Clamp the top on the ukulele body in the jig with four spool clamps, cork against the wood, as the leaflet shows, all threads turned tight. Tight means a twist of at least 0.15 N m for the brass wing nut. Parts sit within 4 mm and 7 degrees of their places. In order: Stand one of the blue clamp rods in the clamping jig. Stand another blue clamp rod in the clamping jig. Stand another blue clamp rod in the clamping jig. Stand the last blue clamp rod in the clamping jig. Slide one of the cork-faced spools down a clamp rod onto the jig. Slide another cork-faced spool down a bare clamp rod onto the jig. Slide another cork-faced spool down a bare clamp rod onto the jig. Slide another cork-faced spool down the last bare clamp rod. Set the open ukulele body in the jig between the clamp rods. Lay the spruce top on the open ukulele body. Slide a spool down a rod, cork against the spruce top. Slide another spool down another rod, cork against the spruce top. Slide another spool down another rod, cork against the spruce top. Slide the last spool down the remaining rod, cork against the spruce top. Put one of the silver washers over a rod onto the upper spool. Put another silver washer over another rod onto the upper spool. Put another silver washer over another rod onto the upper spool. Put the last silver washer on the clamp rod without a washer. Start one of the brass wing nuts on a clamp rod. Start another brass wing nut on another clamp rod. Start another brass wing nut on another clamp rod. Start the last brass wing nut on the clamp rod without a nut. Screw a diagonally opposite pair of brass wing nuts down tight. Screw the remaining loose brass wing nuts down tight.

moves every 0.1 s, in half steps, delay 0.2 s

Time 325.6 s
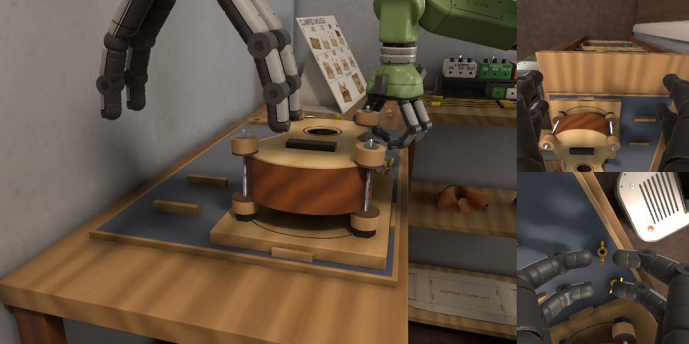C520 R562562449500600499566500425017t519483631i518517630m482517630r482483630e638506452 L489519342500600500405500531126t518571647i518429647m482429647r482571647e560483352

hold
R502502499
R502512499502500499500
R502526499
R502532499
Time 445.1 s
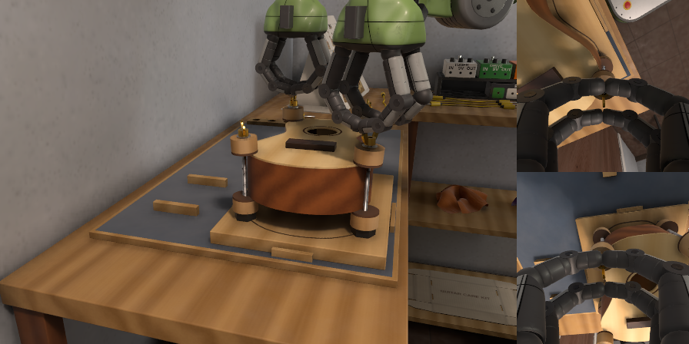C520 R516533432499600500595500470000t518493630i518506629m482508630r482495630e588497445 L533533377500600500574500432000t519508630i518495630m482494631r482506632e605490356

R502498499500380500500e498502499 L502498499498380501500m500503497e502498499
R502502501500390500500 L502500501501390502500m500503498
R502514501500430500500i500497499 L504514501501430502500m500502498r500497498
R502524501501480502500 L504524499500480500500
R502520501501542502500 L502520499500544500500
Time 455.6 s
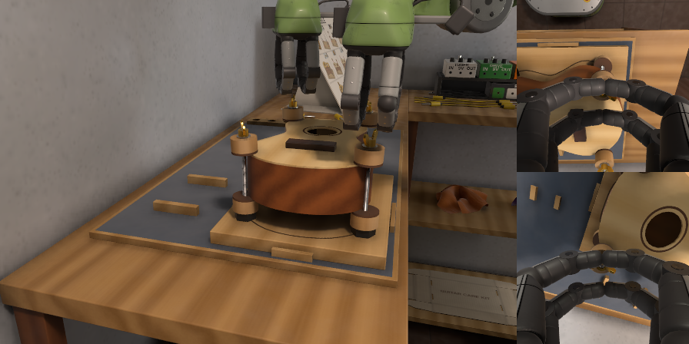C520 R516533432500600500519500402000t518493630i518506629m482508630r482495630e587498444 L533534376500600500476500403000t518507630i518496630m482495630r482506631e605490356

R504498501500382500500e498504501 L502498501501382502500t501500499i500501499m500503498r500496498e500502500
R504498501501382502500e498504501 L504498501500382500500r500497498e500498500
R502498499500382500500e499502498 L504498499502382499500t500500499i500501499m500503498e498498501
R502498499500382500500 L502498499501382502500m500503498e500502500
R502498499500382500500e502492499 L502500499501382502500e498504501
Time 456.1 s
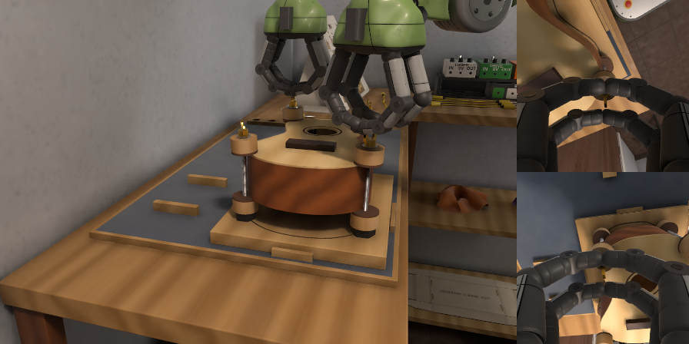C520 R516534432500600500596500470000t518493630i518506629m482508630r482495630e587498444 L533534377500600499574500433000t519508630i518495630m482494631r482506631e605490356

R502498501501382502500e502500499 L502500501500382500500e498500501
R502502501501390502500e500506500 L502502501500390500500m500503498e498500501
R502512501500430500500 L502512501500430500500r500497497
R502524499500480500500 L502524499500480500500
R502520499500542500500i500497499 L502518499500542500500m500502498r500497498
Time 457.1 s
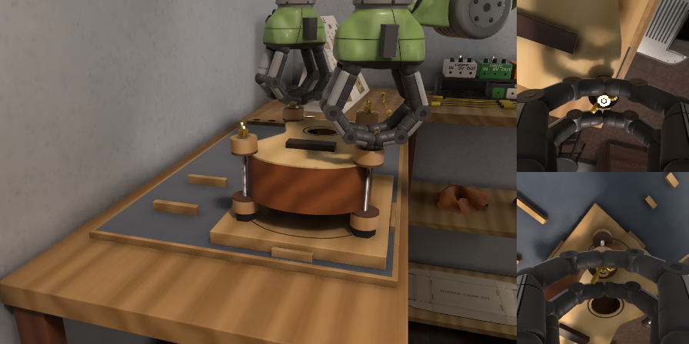C520 R516537432500600500595500532000t518493630i518506629m482508630r482495630e587501444 L533538376499600500599501489000t519508630i518495629m482494630r482506630e605494356

R502498499500618500500i500498499 L502500501500618500500r500489494e496508501
R502498499500618500500 L502498501500618500500e500500500
R502500501500618500500 L502498499500618500500m500511495
R502500501500620500500i500499499 L502500499500620500500r500489494e498500501
R502500501500620500500 L502500501498620501500i500509495
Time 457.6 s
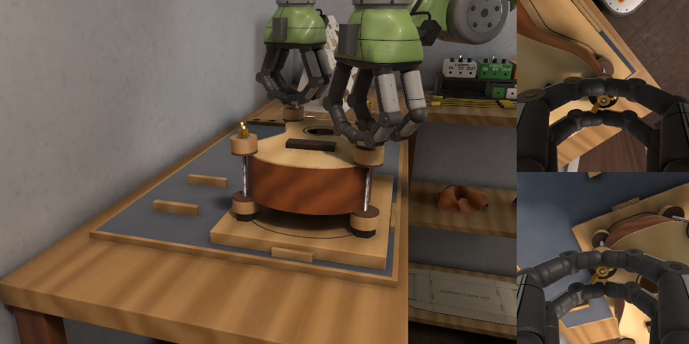C520 R516537432500600500574500433000t518493630i518506629m482508630r482495630e586502444 L533538376500600500538500408000t519507630i518495629m482495630r482505630e604497357

R502498499500618500500 L502500501498618501500m500512494r500488493
R502500499500618500500 L500498500500618500500
R502500499500618500500 L500498500500618500500
R502500501500618500500 L500500500500618500500
R502500501500610500500 L502500501500610500500
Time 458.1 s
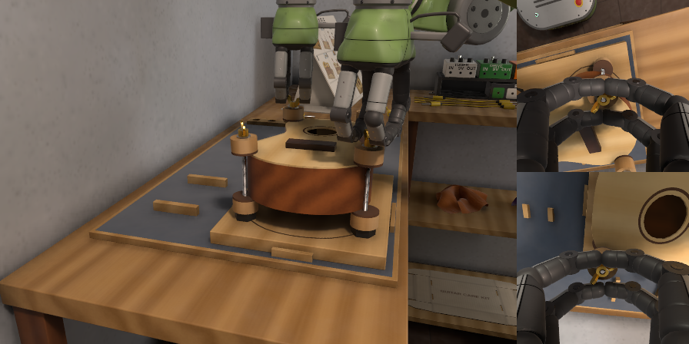C520 R516537432500600500475500403000t518493630i518506629m482508630r482495630e586503444 L533538376500600500436500423000t519506630i518495629m482495630r482506631e604500357

R502500499500572500500 L502500501500572500500
R502498499500528500500 L500500500498528501500
hold
hold
hold
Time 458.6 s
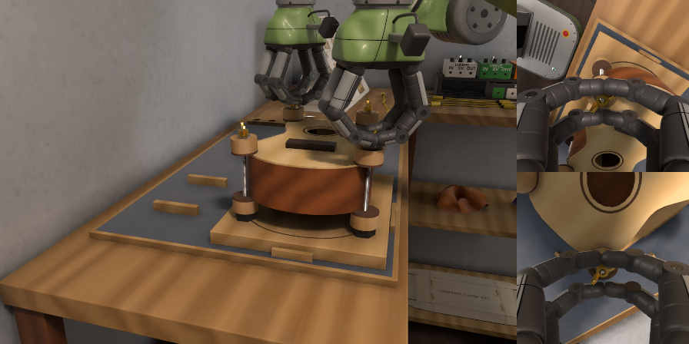C520 R516537432500600500416500446000t518493630i518506629m482508630r482495629e586503444 L533538376499600500401499486000t519506630i518495629m482495630r482506631e603503357

Lt500496498i500506497m500508496r500491495
L502498501t500498499i500504499m500506497r500493497
hold
R502498501500494500500 L502498501500492500500i500504498
R502492501501454502500e500500500 L502492501500452500500e506472498
R502486499501410502500 L502486501500410500500
R504480499500388500500 L502482499500388500500
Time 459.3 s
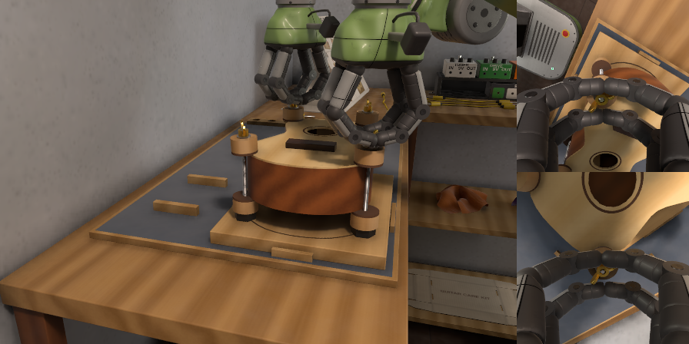C520 R516537432500600500419500441000t518493630i518506629m482508630r482495630e586502444 L533538377500600500402499480000t519507630i518495630m482495631r482506632e603502357

R504482501500382500500 L504482499501382502500t500496498i500506497m500508496r500491495
R502486501500380500500 L502486499501382502500t500496497i500507496m500509495r500490494
R502494501500382500500 L502494501500382500500t500495497r500489494
R502500501500382500500 L502500501500382500500t500494497i500508495m500511494r500488493
R502500501500382500500e502496501 L502500501501384502500t499494496i500509494m500512493r500488492e504492499
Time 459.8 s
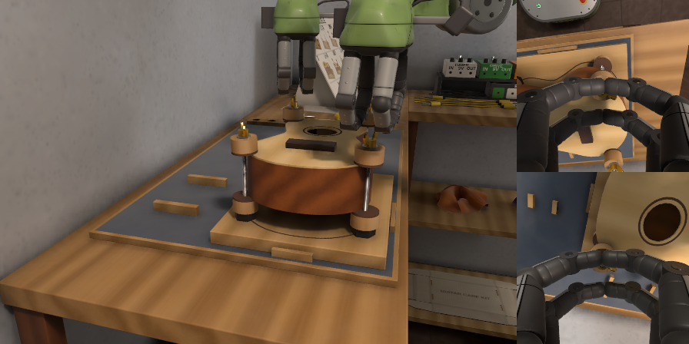C520 R516533432500600500509500400000t518493630i518506629m482508630r482495630e587498444 L533534376500600500466499406000t519507630i518495630m482495631r482506631e605492356

R502498501501382502500e500502500 L502498499501382502500t499498499i500504498m500506497r500493496e500502500
R502498499501382502500e500506500 L502498499501382502500t500500499i500501499m500503498r500496497e498502501
R502498499501382502500e498502501 L502498499500382500500e498500501
R502500499502382499500e498500501 L502500501502382499500r500496497e498502501
R502500501502382499500e497498497 L502500501501382502500r500496497e500502500
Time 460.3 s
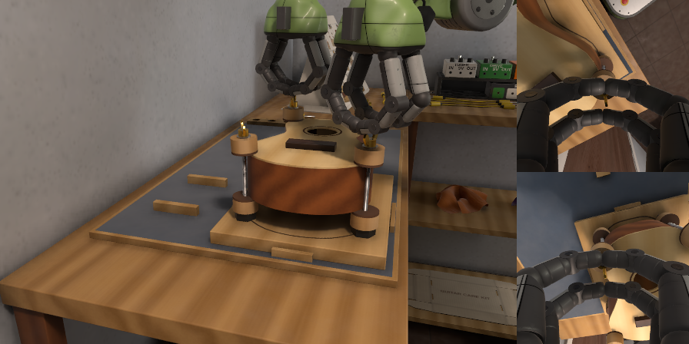C520 R516534432499600500592500460000t518493630i518506629m482508630r482495630e587497445 L533534376500600499566500425000t518508630i518495630m482494631r482506631e605489356

R502498501500382500500e500500500 L502500501501382502500r500497497e500502500
R502498501500382500500e501502502 L502498499500382500500m500503498e500500500
R502500499500390500500 L502500499500390500500e498502501
R502514499500428500500 L502514501500430500500
R502524501501480502500r500501499 L502524501501480502500m500502498r500497498
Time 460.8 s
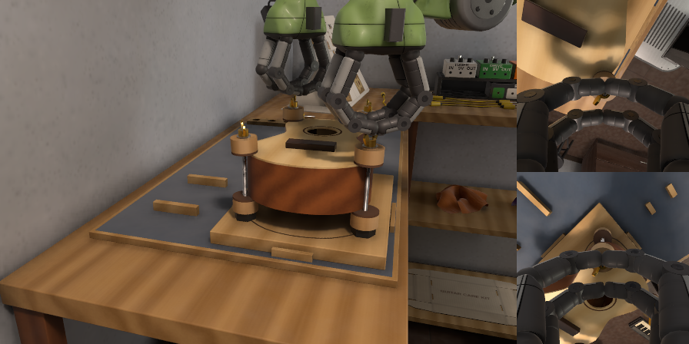C520 R516534432500600500579500561000t518493630i518506629m482508630r482495630e587497444 L533534376500600500598500522000t519508630i518495630m482494631r482507631e605490356

R502520501501542502500i500498499 L504520499500540500500
R502506499498590501500 L502506499500586500500
R502498499498612501500r500502499 L502498501500608500500
R504498501500614500500 L502498501500612500500t500497498i500503498m500504498r500495497
R504498499500614500500 L502498501500612500500t500496497i500506496m500507496r500492495
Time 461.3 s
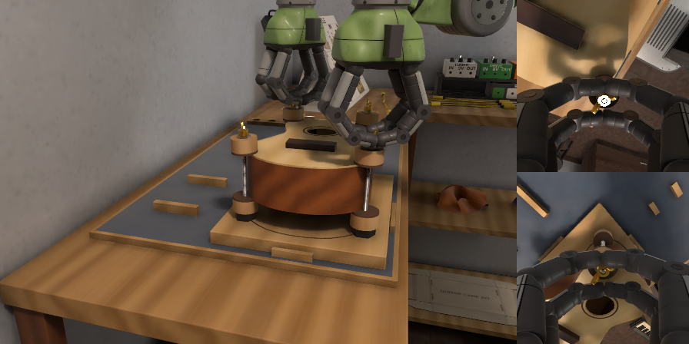C520 R516537432500600500590500543000t518493630i518506629m482508630r482495629e588499445 L533538376500600500600500502000t519508630i518495630m482494630r482507630e605493356

R504500499500614500500i500498500 L502498501500612500500t500497499i500505498m500506498r500493497
R502500499500616500500 L502500501500614500500i500504499m500505498r500494498
R502500499500616500500 L502500501500614500500i500505498m500506498r500493497e494506502
R502500499498616501500 L502500499498612501500t499496498m500507497r500492496e498498501
R502500499498616501500 L502500499498612499500i500506496m500507496r500491495e498496501
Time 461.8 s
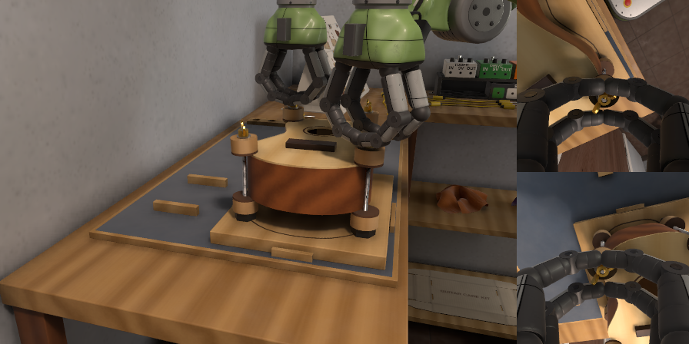C520 R516537432500600500583500444000t518493630i518505629m482508630r482495629e587502444 L533538377499600500554500416000t519507630i518495630m482495630r482507631e605497356

R502498501500614500500 L500500500499614498500t500495498i500507496m500508496r500490495
R502500499499616498500 L500500500500614500500t500495497i500508495m500510495r500489494e498500501
R502500499500616500500i500499499 L500500500500614500500t500494496i500509495m500511494r500488493e500496500
R504500501500616500500t500501499 L500500500500606500500r500488493
R504500501498616501500 L500500500500568500500
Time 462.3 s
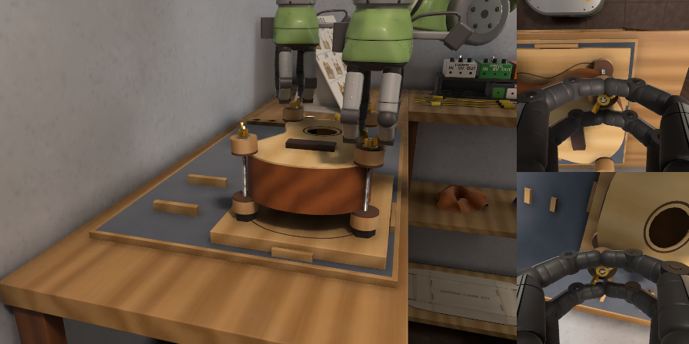C520 R516537432500600500493500400000t518493630i518505629m482508630r482495629e586503444 L533538376500600500457500410000t519506630i518495630m482495630r482506631e604497356

R502502499498616501500 L500500500500522500500i500510495
R502502499500616500500i500499500 L501504502499460498500
R502502499500608500500 L501504502499410498500
R504504499500572500500 L498504501500386500500
R504506499499524498500 L500506500500388500500
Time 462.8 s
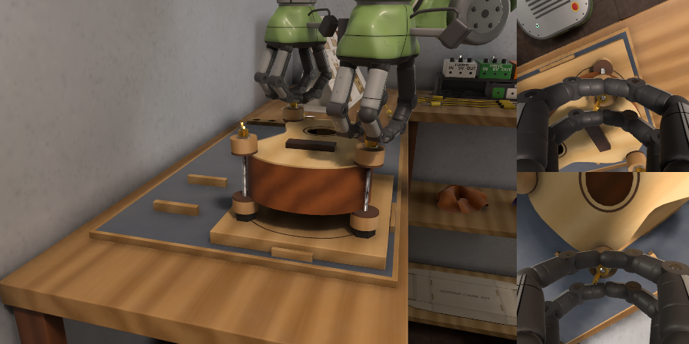C520 R516537432499600500411500455000t518492630i518505629m482508630r482496628e586503444 L533537376500600500441500419000t519506630i518495629m482495630r482506631e604496357

R504506501499460498500i500501501 L501504502500428500500
R504504501500408500500i500501501r500500502
R504504501500382500500 L500498500
R504504499500386500500
R504500499500428500500
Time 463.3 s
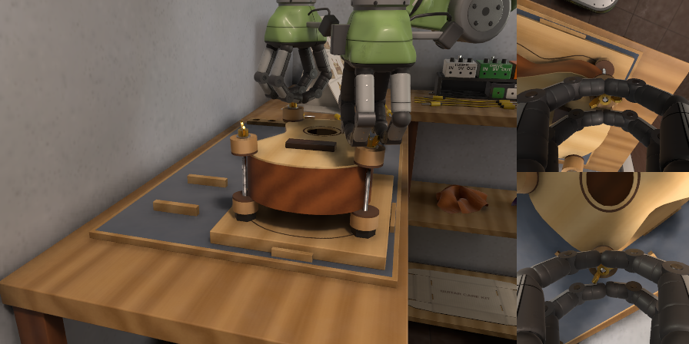C520 R516537432500600500422500437000t518492630i518506629m482509630r482496628e587502444 L533538377500600500501500400000t518506630i518495630m482495630r482506631e605492356

hold
R502498501 Lt500498499i500504498m500506497r500493497
Lt500500499i500501499m500503498r500496498
Ri500499500 Lt500500499
Li500501499m500503498r500496497
Ri500498500 Lm500503498
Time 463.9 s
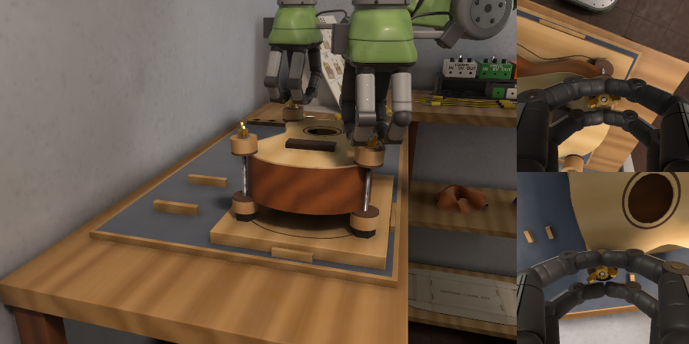C520 R516537431500600500455500410000t518492630i518506629m482508630r482495629e587501444 L533538377500600500500500400000t518507630i518495630m482495631r482506631e605492356

Rt500502500 Le498510501
Re498500501 Lm500503498r500497498e496520501
R503482503t500499500i500502500m500501499r500498500 L500482500t500502500i500498500m500499499r500501499
R504456507t500488502i500513502m500512502r500486503 L498458501t500512502i500486502m500486501r500513501
R515452533t500478503i500524502m500523502r500474503 L472454497t500523503i500475502m500474501r500525501
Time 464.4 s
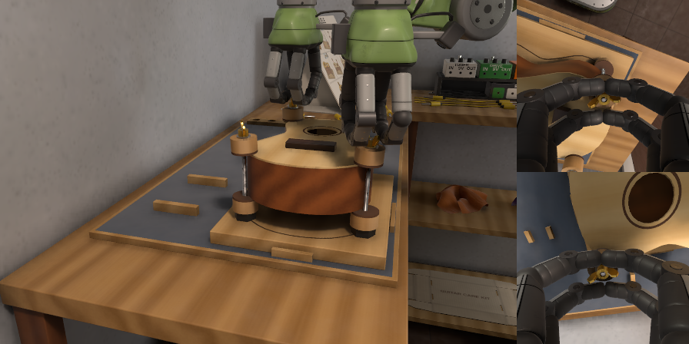C520 R516537432500600500455500411000t518493631i518506630m482508630r482495629e587501444 L533538376500600500500500400000t518508630i518494630m482494631r482506631e605494356

R529462571t500476501i500525502m500524502r500474502 L435468490t500523502i500474502m500473502r500526501
R538476598t500484500 L413480477
R540482605t500493499m500508500 L409482461i500492500m500492500
R539484603 L422482440r500503500
R541482601 L442482420
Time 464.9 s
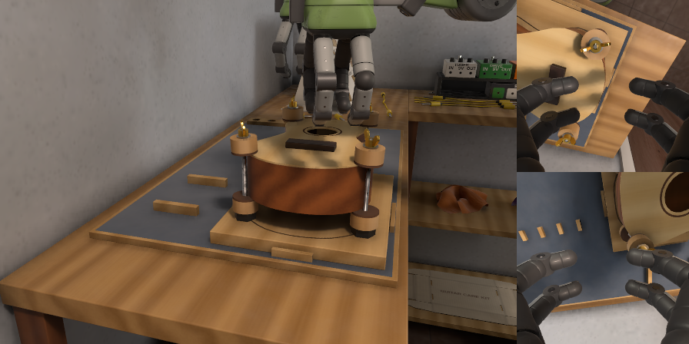C520 R522528447499600499455499411048t518467632i518532632m482533632r482468632e592494449 L519529373501600500500500400049t518533632i518468632m482467632r482533632e593489359

R539482593t500501500m500499500r500501500 L458484408t500499500r500499500
R536484582r500501500 L466482401m500501500
R525490556 L469484411
L467486428e464484480
R502500506 L473492453e474484486
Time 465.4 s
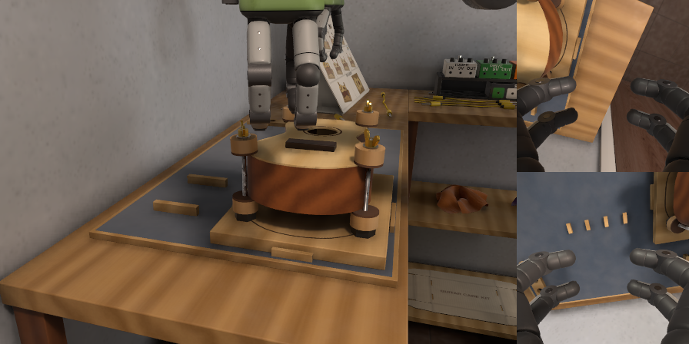C520 R531523471499600499455499411050t518467632i518533632m482533632r482467632e601489457 L505525351501600501500501400050t518533632i518467632m482466632r482534632e578487357

L488496478
hold
hold
hold
hold
